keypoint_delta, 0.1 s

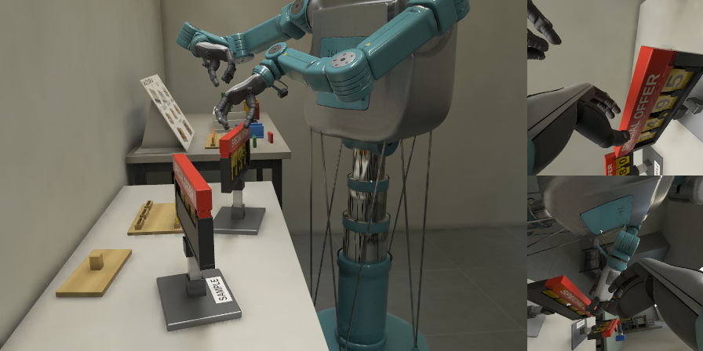R -119 83 1333, 4 77 -64, 86 -36 -38, 18, tips 15 31 124, 21 63 125, 4 64 126. L -73 186 1207, -9 76 -65, 99 -1 -16, 37, tips 15 -21 124, 21 -72 125, 4 -73 125. Base. Camera 1216, 0 26 97, 100 1 0

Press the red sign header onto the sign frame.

R500500500496502501504499498t500500500i500500500m500500500 L507464472495509511503505507t500500500i500500500m500500500 B500500500
